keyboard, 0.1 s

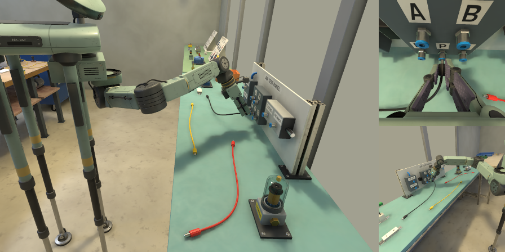R 275 404 1014, 57 82 2, 4 0 -100, 14. Base. Camera 503, 2 44 90, 100 -5 0

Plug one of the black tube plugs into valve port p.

> x14
